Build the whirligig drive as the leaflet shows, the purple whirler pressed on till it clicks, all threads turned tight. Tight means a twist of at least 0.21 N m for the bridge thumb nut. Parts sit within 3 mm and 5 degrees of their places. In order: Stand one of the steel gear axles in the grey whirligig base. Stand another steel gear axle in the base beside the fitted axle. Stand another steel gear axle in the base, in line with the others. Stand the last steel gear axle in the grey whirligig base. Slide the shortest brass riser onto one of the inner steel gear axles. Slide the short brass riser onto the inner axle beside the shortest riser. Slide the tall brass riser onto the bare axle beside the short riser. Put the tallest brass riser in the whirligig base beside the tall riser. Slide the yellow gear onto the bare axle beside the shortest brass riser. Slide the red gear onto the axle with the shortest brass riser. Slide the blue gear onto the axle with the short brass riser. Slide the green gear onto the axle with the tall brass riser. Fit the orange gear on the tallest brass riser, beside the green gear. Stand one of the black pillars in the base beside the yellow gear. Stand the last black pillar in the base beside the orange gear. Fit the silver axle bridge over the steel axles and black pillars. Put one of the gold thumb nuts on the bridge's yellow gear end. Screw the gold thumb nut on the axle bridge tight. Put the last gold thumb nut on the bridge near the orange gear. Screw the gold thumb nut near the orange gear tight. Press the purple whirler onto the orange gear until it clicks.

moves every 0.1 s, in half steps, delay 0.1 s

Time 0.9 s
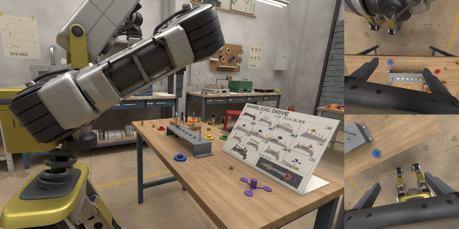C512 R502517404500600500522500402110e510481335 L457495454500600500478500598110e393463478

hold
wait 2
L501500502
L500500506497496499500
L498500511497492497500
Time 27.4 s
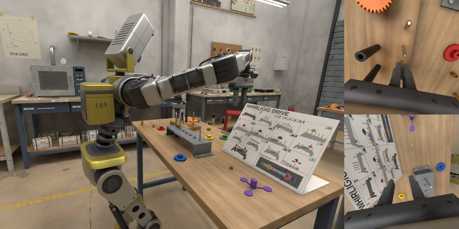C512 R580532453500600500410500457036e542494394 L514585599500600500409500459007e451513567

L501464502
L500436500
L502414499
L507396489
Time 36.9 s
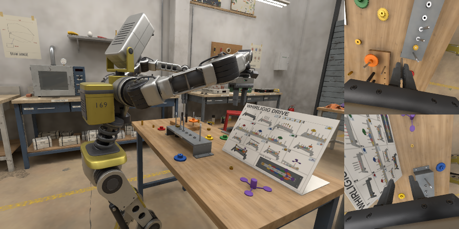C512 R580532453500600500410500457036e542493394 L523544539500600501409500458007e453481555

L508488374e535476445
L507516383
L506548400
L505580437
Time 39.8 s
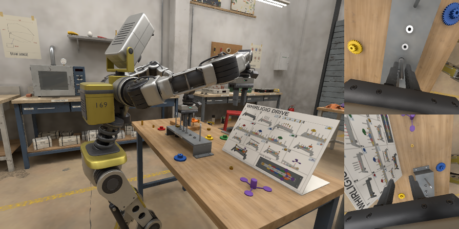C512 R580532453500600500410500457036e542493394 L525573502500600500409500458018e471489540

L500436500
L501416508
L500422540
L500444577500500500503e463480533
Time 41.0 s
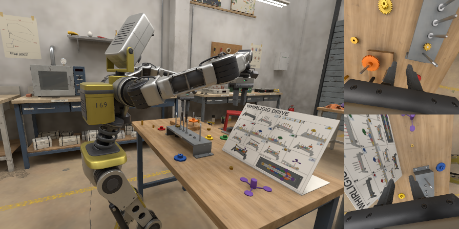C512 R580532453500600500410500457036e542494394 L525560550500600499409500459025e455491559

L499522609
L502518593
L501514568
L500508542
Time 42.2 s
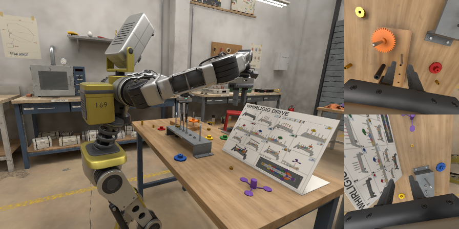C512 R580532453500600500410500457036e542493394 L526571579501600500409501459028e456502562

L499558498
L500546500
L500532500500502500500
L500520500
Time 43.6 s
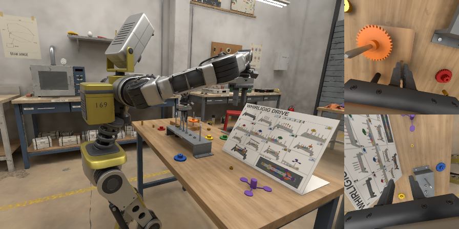C512 R580532453500600500410500457036e542493394 L526585579500600500409500459007e458511562

L500462500
L502436493
L506420481
L514426446e503448486
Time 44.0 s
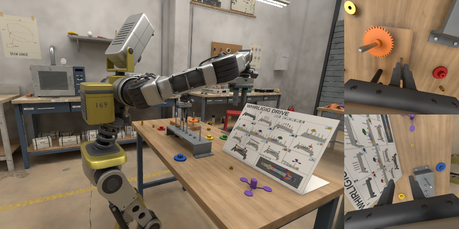C512 R580532453500600500410500457036e542493394 L526580579500600500409500459007e457506562

L523446411
L528468390
L530484383
L529490381
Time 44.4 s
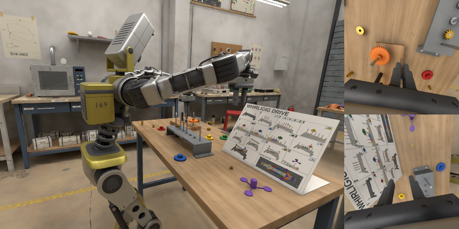C512 R580532453500600500410500457036e542493394 L530565562500600500409500459007e459497558

L529492381
L527490382e539482448
L525488380
L516488379
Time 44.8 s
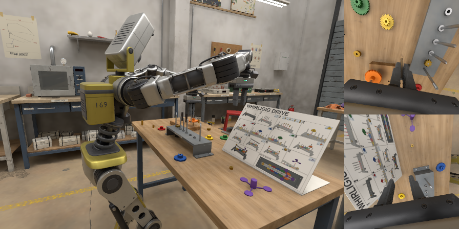C512 R580532453500600500410500457036e542493394 L536563536500600500409500459007e467493548

L503486378
L487480381
L472480387
L460492406
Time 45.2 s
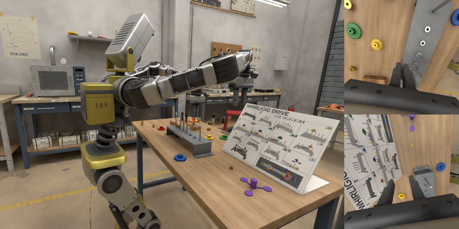C512 R580532453500600500410500457036e542493394 L537560509500600500409500459007e472489537

L458508430
L473522461
L490528484e504502494
L497520499
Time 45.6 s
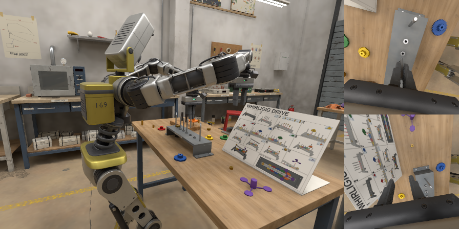C512 R580532453500600500410500457036e542493394 L529560493501600500409501459007e473485533

hold
hold
L500500500
L502502499
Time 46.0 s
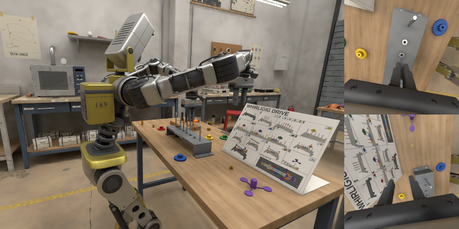C512 R580532453500600500410500457036e542493394 L529563493500600500409500459007e473486533

L502512495
L504522492
L504524494
L501524497
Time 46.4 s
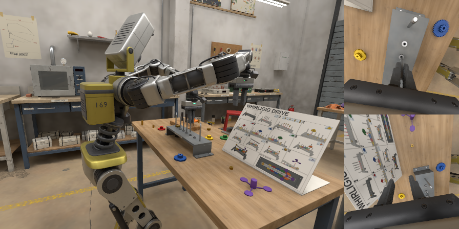C512 R580532453500600500410500457036e542493394 L529566492500600500409500459007e474487532

L500522500
L500522500
L500520500
L500518500
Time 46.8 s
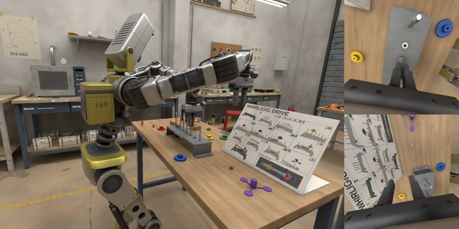C512 R580532453500600500410500457036e542493394 L530571492500600500409500459007e475490532

L500512500
hold
hold
L500500500500500500511
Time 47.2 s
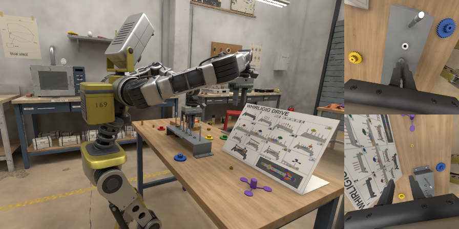C512 R580532453500600500410500457036e542493394 L530573492500600500409500459007e476491532

hold
hold
hold
R499502498 L500498500
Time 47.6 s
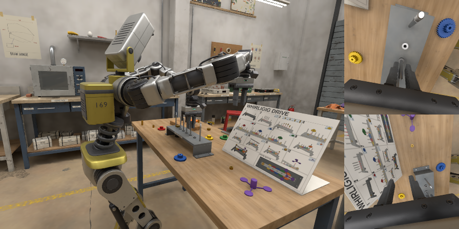C512 R580532453500600500410500457036e542493394 L530573492500600500409500459018e476491532

R495512493 L500482500
R493528486 L500460500
R486548473 L499430503
R481568460 L493410509500500500503
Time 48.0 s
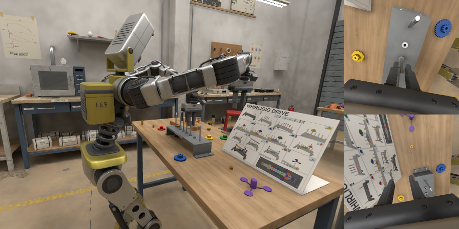C512 R579536451500600500410500457036e541495392 L530567492500600500409500459018e475489532

R476584451 L469420539
R472594446500502500500 L445448571501500502505e436456559
R470596447 L430480593e425468574
R470598447 L423506600500500500508e419486582
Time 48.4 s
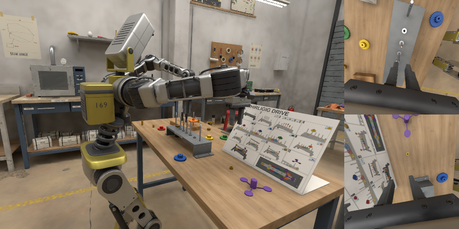C512 R573555440500600500409500458036e539503379 L521552503500600500409500459023e466480540

R475602454 L422518602e417498581
R479604461 L420518603e412504574
R486598473 L420518603e407510567
R492586484 L422518602501500502505e403518561
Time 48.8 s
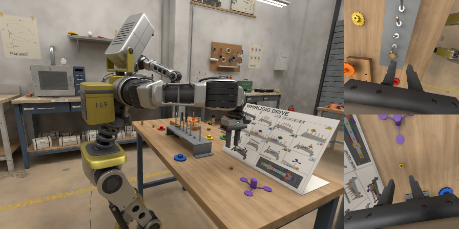C512 R568578430500600500409500458036e534512368 L504556525501600500409501459026e447478557

R497562492 L422516602
R499538496500502500500 L420516603e394546553
R500518500 L422516602e391568550
L422518602501500502504e392570537
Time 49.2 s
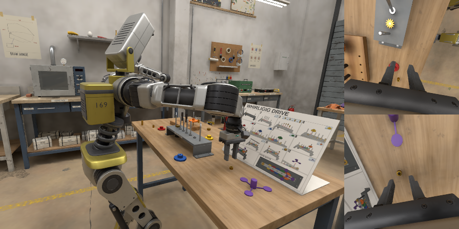C512 R567590428500600500409500459036e534515368 L487559548501600500409501459031e424485570

R500500500 L428516594e406564521
L436514583e419556510
L453510564e441538502
L471506542e463516498
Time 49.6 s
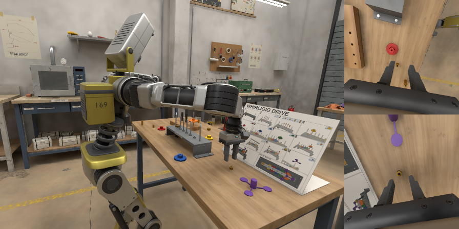C512 R567590429500600500409500459036e534515368 L473562565500600500409500459035e402499576

L488502519e485506499
hold
R500500500 L500500500
hold
R500502500
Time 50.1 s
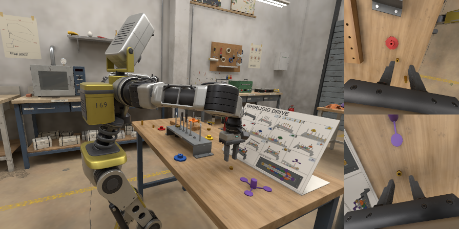C512 R567590429500600500409500459036e534515368 L469563571500600500409500459035e398502576

R506516500
R512532498
R510538498
R504536499
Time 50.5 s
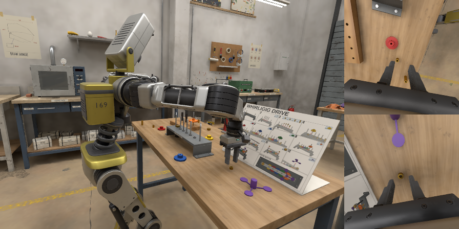C512 R569595428500600500409500459036e534516369 L469563571500600500409500459035e398502576

R502530499
R500520500
R500510500
hold
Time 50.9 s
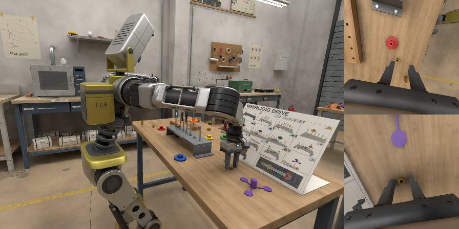C512 R569600428500600500409500459036e535518371 L469563571500600500409500459035e398502576

hold
R500500500500500500464
hold
hold
hold
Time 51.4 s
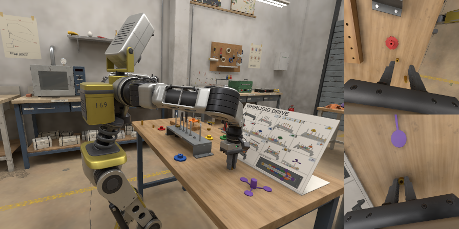C512 R569600428500600500409500459014e535518371 L469563571500600500409500459035e398502576

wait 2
R501484502
R501464504
R498438511e497480497
R494420525e501474504
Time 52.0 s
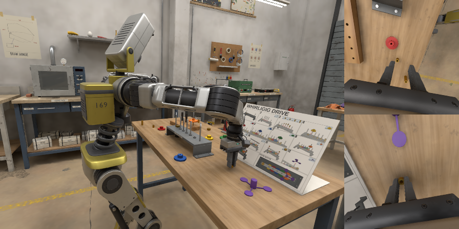C512 R569597429500600500409500459014e535517370 L469563571500600500409500459035e398502576

R491416552e513470523 L500502500
R488424579
R485440599
R482456611
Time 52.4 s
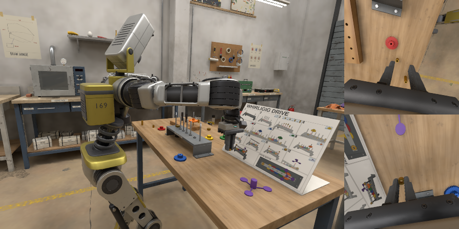C512 R568579439500600500409500459014e538511375 L469563571500600500409500459035e398502576

R477464613
R472464612
R463462609
R453462604
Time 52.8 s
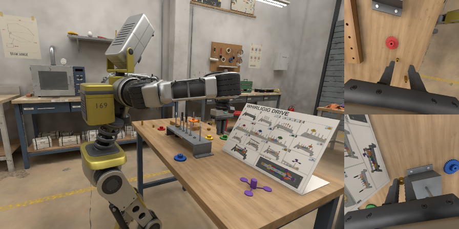C512 R563570464500600500409500459014e545506395 L469563571500600500409500459035e398502576

R442462599e503474584
R436462593e496470582
R426460584e490472578
R417460577e485474576
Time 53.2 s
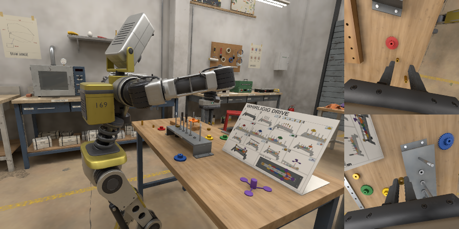C512 R552563483500600500409500459014e546500414 L469563571500600500409500459035e398502576

R411460572e481474571
R409464567e476476570
R417480558e476484564
R432500548e478492557
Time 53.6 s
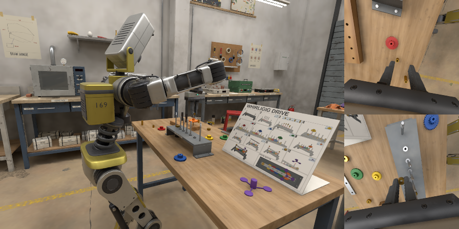C512 R532553502500600500409500459014e541495431 L469563571500600500409500459035e398502576

R458516530
R483526512
R497520503
hold
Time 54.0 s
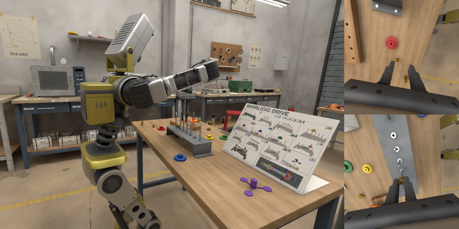C512 R521556509500600500409500459014e538495439 L469563571500600500409500459035e398502576

hold
hold
R498506507
R495512515
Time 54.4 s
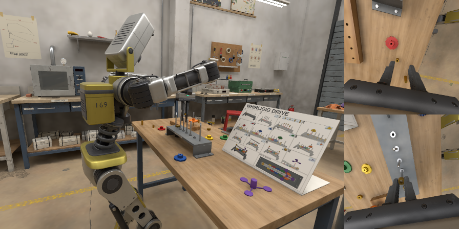C512 R521557509500600500409500459014e538495439 L469563571500600500409500459035e398502576

R494520513
R496522508
R499520503
R498518501
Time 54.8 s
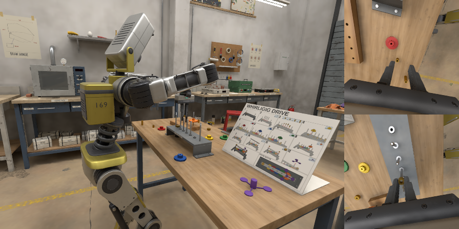C512 R520560512500600500409500459014e538497442 L469563571500600500409500459035e398502576

R498516501
R500514500
hold
R500502500
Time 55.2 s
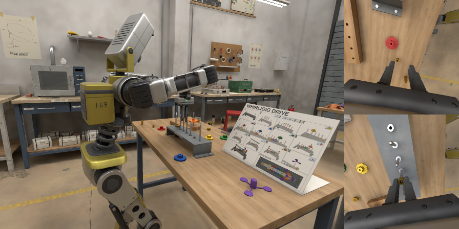C512 R520564512500600500409500459014e538499443 L469563571500600500409500459035e398502576

hold
hold
R500512500
R500526500
R500544500
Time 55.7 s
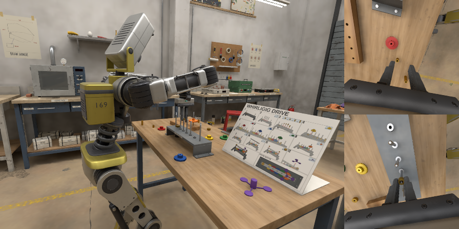C512 R520566512500600500409500459014e538500443 L469563571500600500409500459035e398502576

R501556502
R498554501
R500544500
R500532500
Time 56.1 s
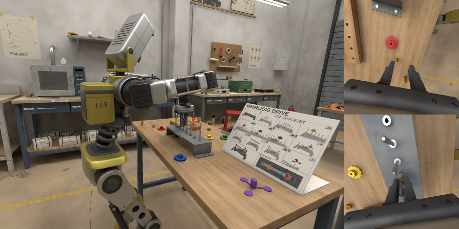C512 R520577512500600500409500459014e539505444 L469563571500600500409500459035e398502576

R500524500
R500512500
hold
hold
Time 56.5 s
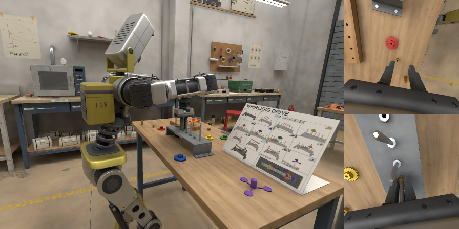C512 R520581512500600500409500459014e539508445 L469563571500600500409500459035e398502576

R500500500500500500512
hold
hold
hold
